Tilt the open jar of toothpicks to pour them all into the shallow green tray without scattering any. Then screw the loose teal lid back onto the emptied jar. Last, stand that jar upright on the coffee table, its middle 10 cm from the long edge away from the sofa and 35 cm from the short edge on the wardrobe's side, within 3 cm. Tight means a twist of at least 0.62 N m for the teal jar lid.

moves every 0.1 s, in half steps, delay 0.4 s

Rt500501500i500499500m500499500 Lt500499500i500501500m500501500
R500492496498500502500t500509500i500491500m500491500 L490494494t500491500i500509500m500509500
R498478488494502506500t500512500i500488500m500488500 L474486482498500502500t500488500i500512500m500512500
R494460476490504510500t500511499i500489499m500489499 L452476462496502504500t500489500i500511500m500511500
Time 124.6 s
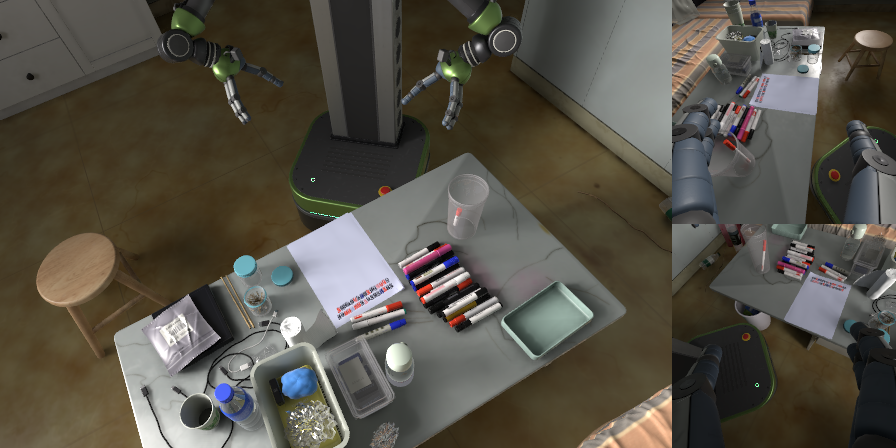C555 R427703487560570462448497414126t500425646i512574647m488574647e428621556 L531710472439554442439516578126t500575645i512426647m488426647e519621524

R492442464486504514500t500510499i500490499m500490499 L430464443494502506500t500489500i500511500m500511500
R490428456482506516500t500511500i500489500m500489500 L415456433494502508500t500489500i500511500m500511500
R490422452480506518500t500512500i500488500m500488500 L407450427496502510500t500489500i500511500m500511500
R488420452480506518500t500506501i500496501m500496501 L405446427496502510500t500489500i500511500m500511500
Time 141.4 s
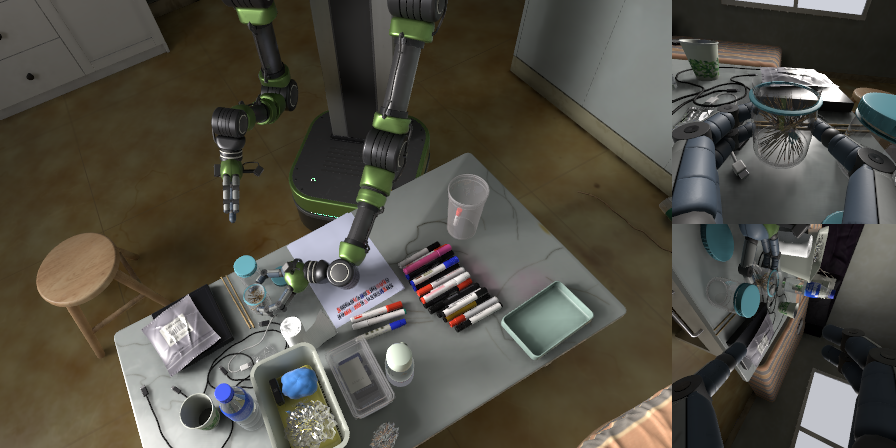C555 R401746432502534406528410468077t500452645i512547647m488547647e424753551 L415781385413514453453500588047t500531644i512468646m488466646e504733465

R500446502e500446502 L500446502e498444496
R500446502e500446500 L500444502e498444498
R500448502e500446502 L502446502e498444496
R502456500e502446506 L502454500e496438490
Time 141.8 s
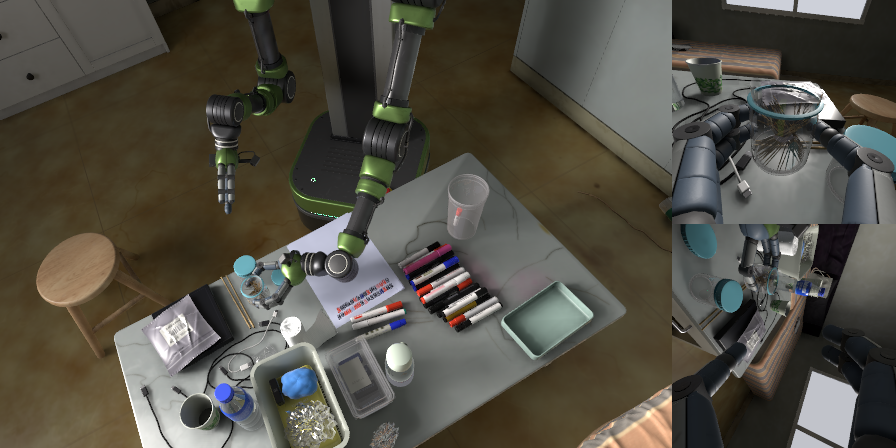C555 R401735432502534406528410468077t500452645i512547647m488547647e424744551 L415770385413514453453500588047t500531644i512468646m488466646e505725466

R502470500e502458508 L502470500e494448488
hold
L500494502
R500498502
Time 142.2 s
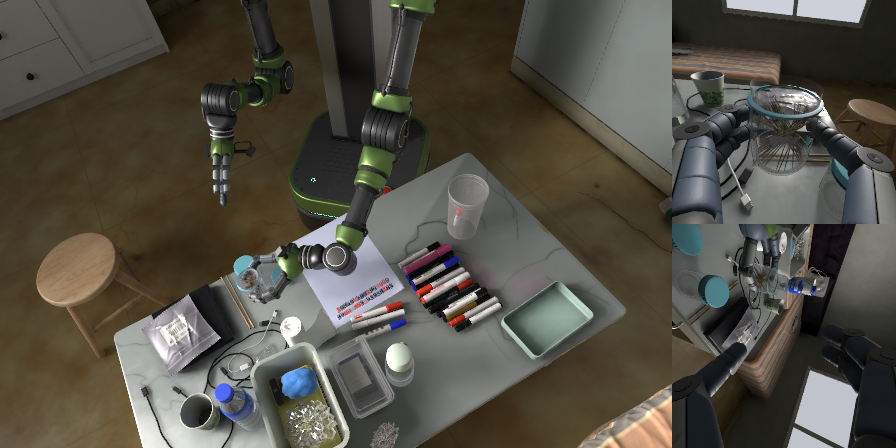C555 R401726432502534406528410468077t500452645i512547647m488547647e424735551 L415761385413514453453500588047t500531644i512468646m488466646e505716466

hold
hold
R502502500500494506500 L522494500500494496500
R506506496500486510500 L548490496502488490500
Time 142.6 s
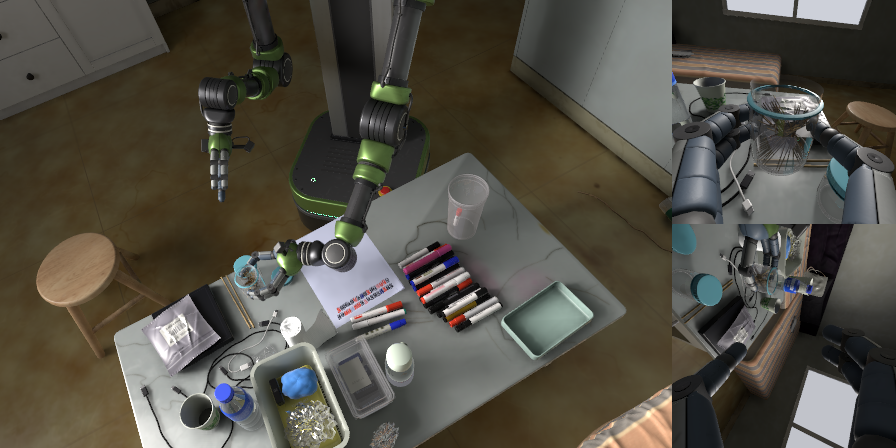C555 R401723432502534406528410468077t500452645i512547647m488547647e424729552 L415758385413514453453500588047t500531644i512468646m488466646e504709465

R510512492500476518500 L586486495504480484500
R514514488500468522500 L612480495504474480500
R514518486502464526500 L630480495504470476500
R514520486502462528500 L636478493504468474500
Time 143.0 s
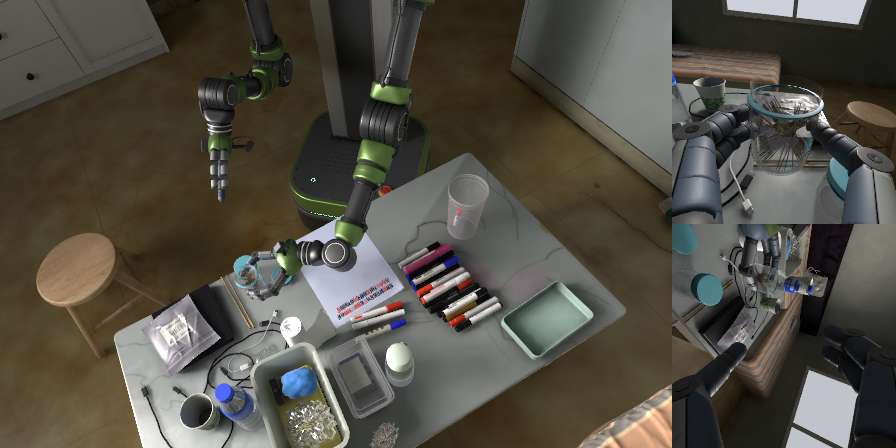C555 R401723432503534406529410468077t500452645i512547647m488547647e424729552 L415758385413514453452500588047t500531644i512468646m488466646e505710466

R514522486502462528500 L636480493504468474500
R514520486502462528500 L636482493504468474500
R514520486504464528500 L636484495504468474500t500473491i500525493
R514520486504464528500 L636486495504468474500
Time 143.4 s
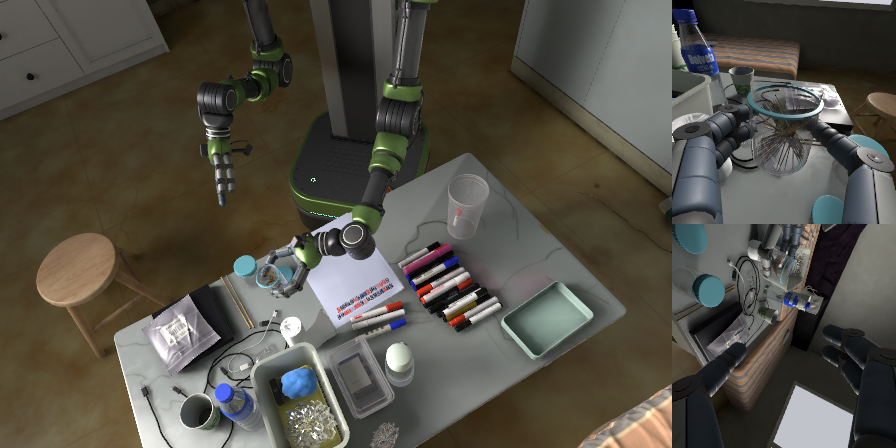C555 R403725430514536408544414474077t500452645i512547647m488547647e424729551 L432756384422525442441504581047t500531644i512468646m488466646e515721481

R514522486504464530500 L636488495504468474500
R514522484504462530500 L636490495504468474500
R516524484504462530500 L634494495504468472500
R516524484504464528500 L634494495504468472500
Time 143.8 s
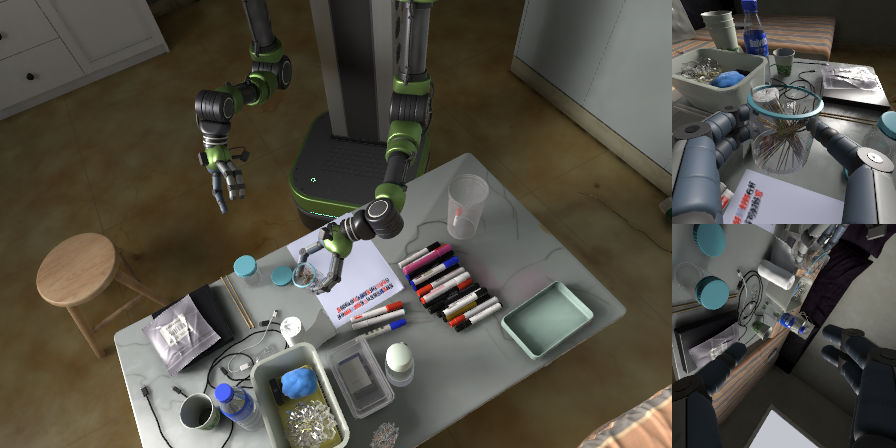C555 R406729427528541413562423484077t500452645i512547647m488547647e423729549 L456753382439538430429512569047t500532644i512468646m488466646e523726493

R516524486504464528500 L634496497504468472500
R514524486504464528500 L636498497504468474500
R514524486504464530500 L636500497504468474500
R514526484504464530500 L636500497506468472500
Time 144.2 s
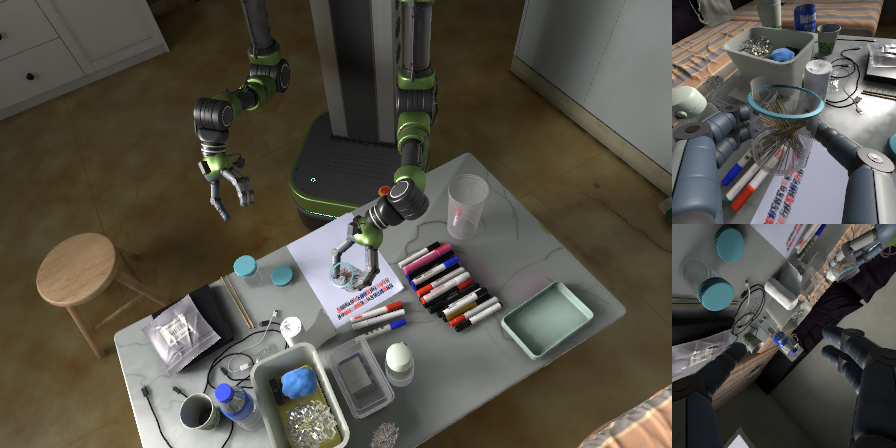C555 R409734425538548421577436498077t500452645i512547647m488547647e422729545 L479752381459548422420522556047t500532644i512468646m488467646e527728500

R516526484504464530500 L634504499506468472500
R516526484506464530500 L634504499504468472500
R516526484506464530500 L634508499504468474500
R516526484506464530500 L634508499504468474500
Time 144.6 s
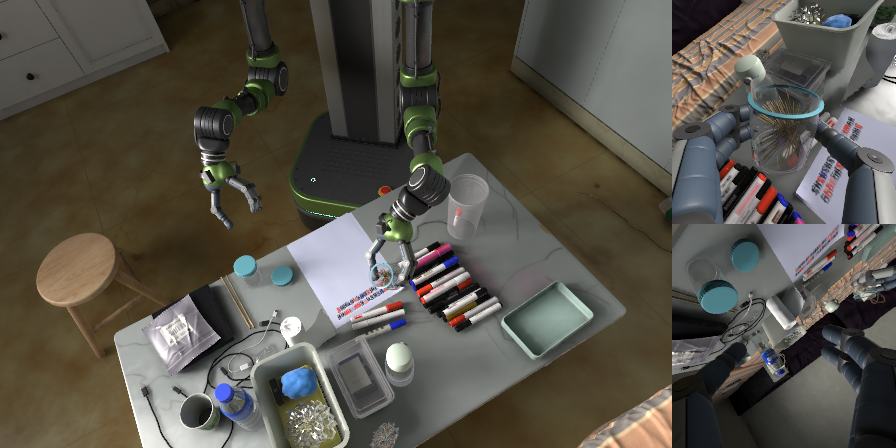C555 R412738422545557432585449514077t500452645i512547647m488547647e421729541 L503752380482554418415534541047t500532644i512468646m488467646e529729504

R514528484506464530500 L634510501506468474500
R516528484506464530500 L634510501506468472500
R516528484506464530500 L634512501504470472500
R516530484506464528500 L634514501504470472500
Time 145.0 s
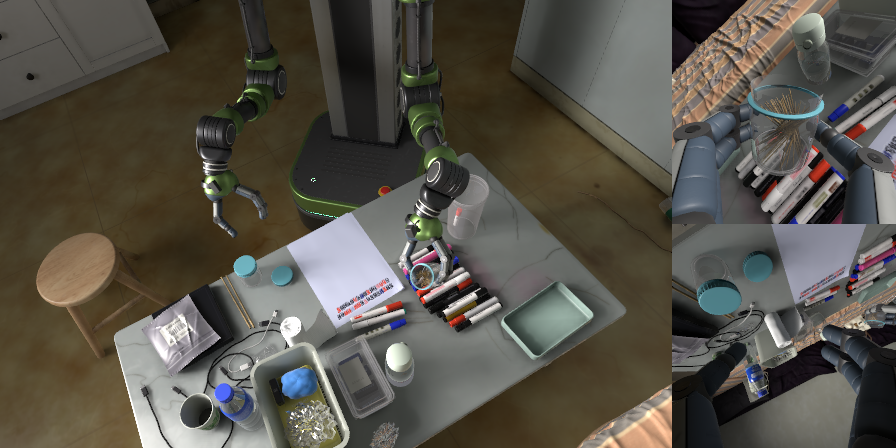C555 R414743420548567444588464531077t500452645i512547647m488547647e420729536 L526753380506558419415546527047t500532644i512468646m488467646e530729505

R516530484508464528500 L634516503504470474500
R514530486508464528500 L634516503504468474500
R516530484508464530500 L634520503504468474500
R516532484508464530500 L634520503504470472500
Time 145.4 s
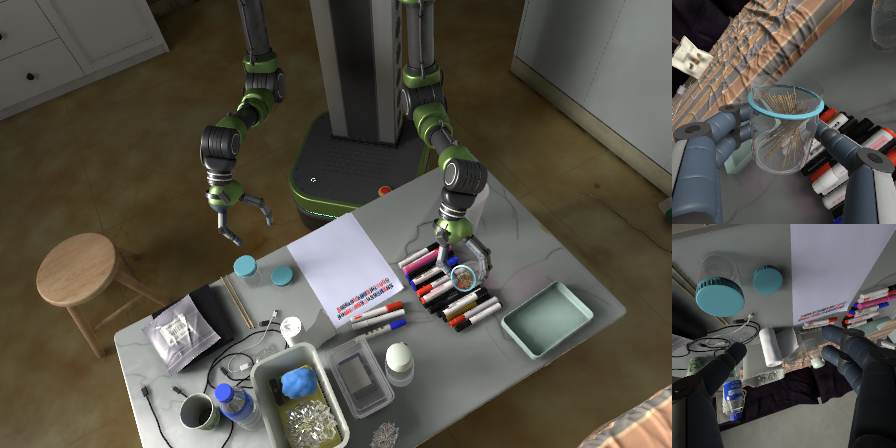C555 R417749417546578456584478549077t500452645i512547647m488547647e420728531 L550755380529558424420558514047t500532644i512468646m488467646e532728504

R516534484508464530500 L634522503506470474500
R516534486508464528500 L630524505506470474500
R516534486508464528500 L618522505504474476500
R516534486508464528500 L604520505502478478500
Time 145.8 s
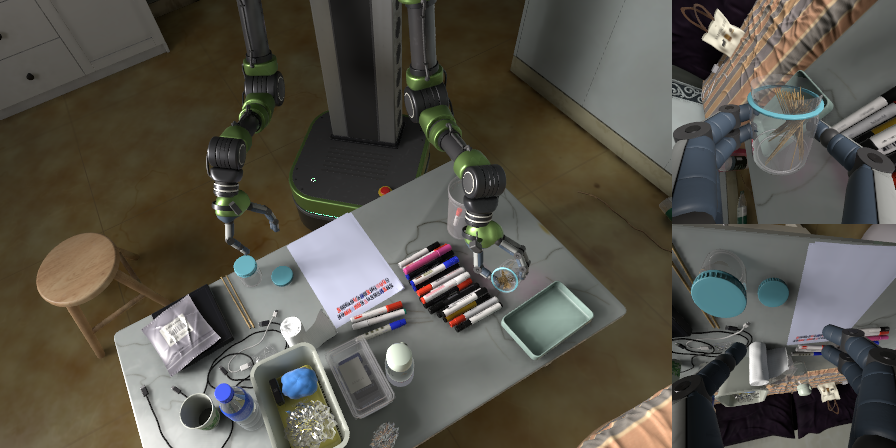C555 R420754415540587469575489565077t500452645i512547647m488547647e420727526 L573759380551554432428570502047t500532644i512468646m488467646e534728500

R516534484508464528500 L584514505502482484500
R516536484510464528500 L564510502502484488500
R516538484510464528500 L540506502502490492500
R516538486510464526500
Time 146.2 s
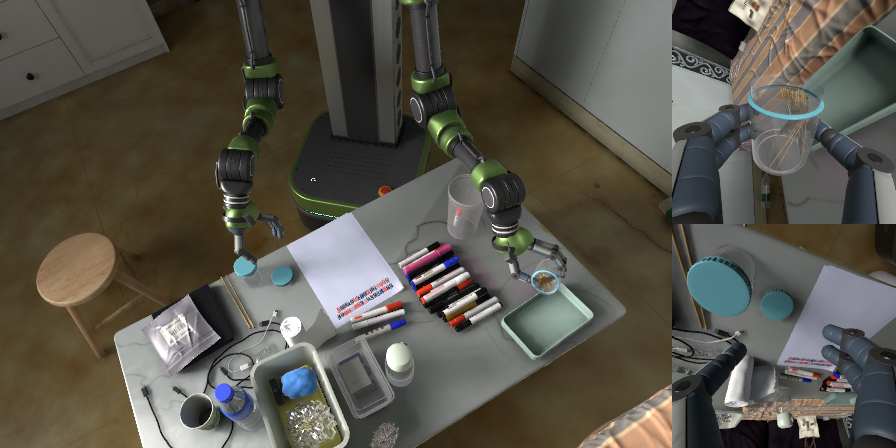C555 R422761412529594482560497580077t500452645i512547647m488547647e422725521 L596763381569547444440580493047t500532644i512468646m488467646e538726494

R514534488510466524500
R512530488508470522500
R510524492506476518500
R506518494504482512500
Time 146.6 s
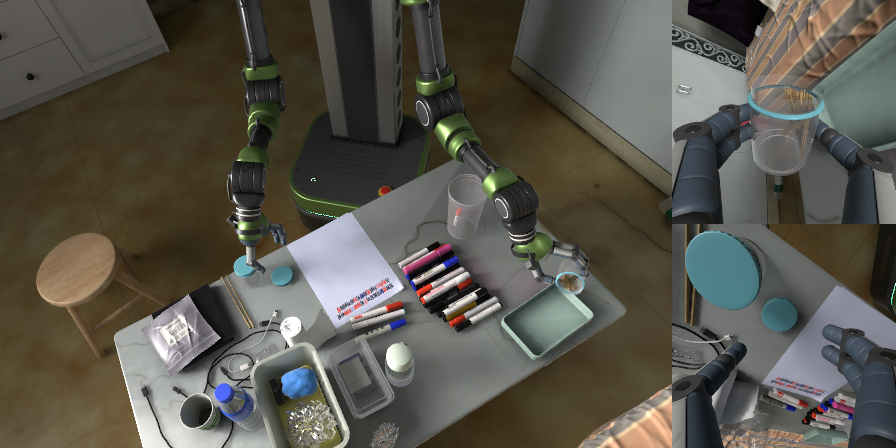C555 R425767409516598492542501591077t500452645i512547647m488547647e423723516 L609765382577541452448584489047t500532644i512468646m488467646e541725490

R504510498
hold
R500500500500498502500
hold
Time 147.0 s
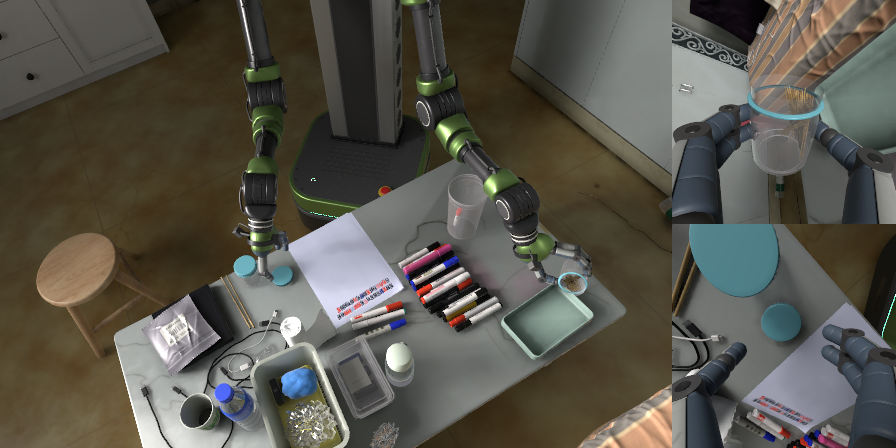C555 R427772408504600498526500596077t500452645i512547647m488547647e425722511 L609765382578541452448585489047t500532644i512468646m488467646e541725490

hold
hold
hold
hold
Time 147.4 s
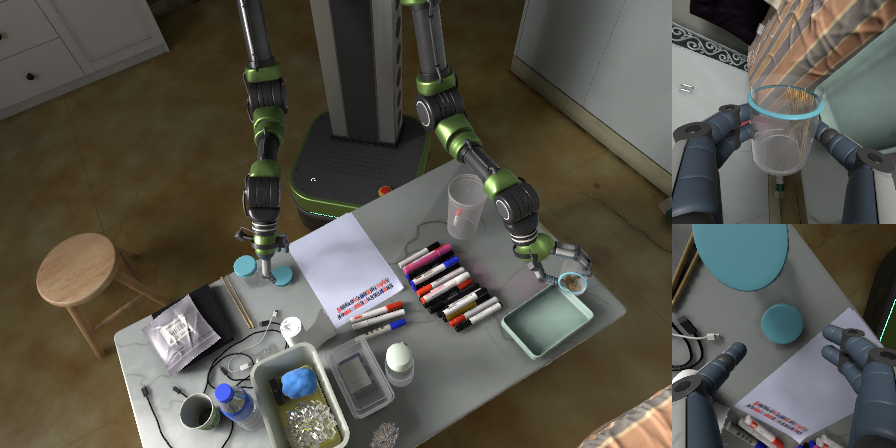C555 R427774407500600500520500598077t500452645i512547647m488547647e426721510 L609765382578541452448585489047t500532644i512468646m488467646e541725490

R498498502 L498496502
hold
hold
hold
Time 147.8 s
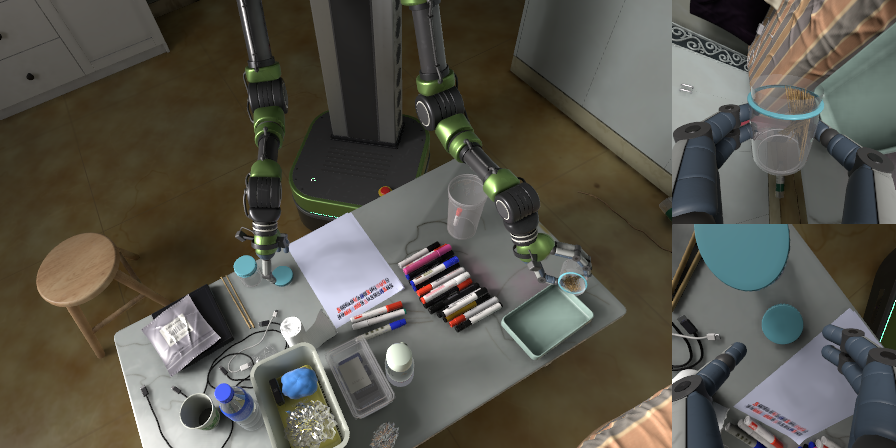C555 R427774407500600500520500598077t500452645i512547647m488547647e426721510 L609765382578541452448585489047t500532644i512468646m488467646e541725490

R498510500 L500502500508504494500
R498522500 L502508496516508490500
R500544500 L504516494524514484500
R500558500 L506518492530516482500
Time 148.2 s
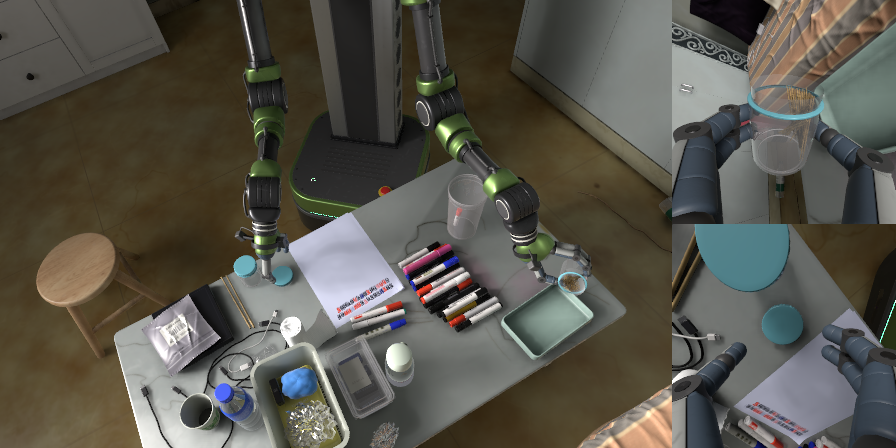C555 R427774407500600500520500598077t500452645i512547647m488547647e426721510 L609765382578541452448585489047t500532644i512468646m488467646e541725490

R500558500 L506518492534518478500
R500546500 L504514492534518478500
R500532500 L502510490534518478500
R500522502 L500508490534518478500
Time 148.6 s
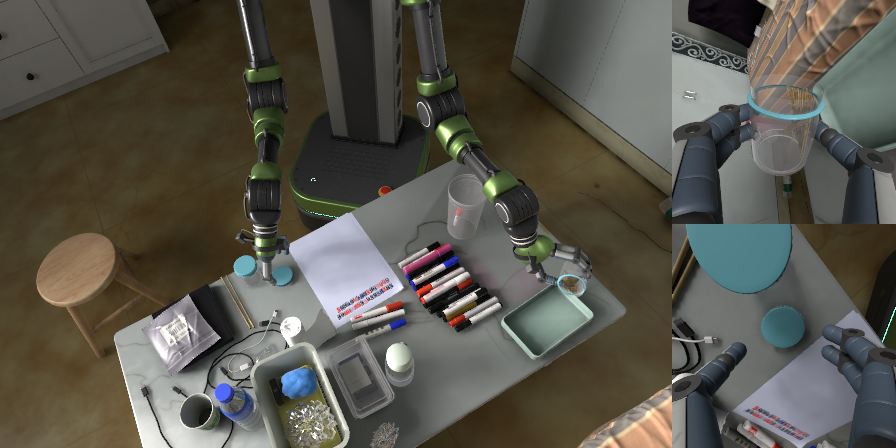C555 R427778407500600500520500598077t500452645i512547647m488547647e426721510 L610767381578541452452588497047t500532644i512468646m488467646e541724488

R500516502 L498506490534518478500
R500512502 L496504490534516478500
R498508502 L496502490534516480500t500473492i500525492
R498504502 L496500490532516480500
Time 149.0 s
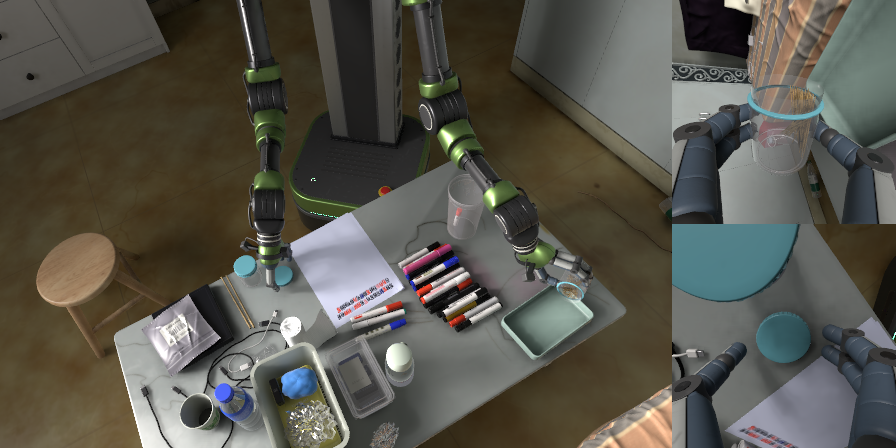C555 R427786406500600500520500598077t500452645i512547647m488547647e426721509 L611770380578541452463591517047t500532644i512468646m488467646e542722483

R498502502 L496500492530514482500
L496496492526514484500
L494496492526514484500
L494494490524514484500
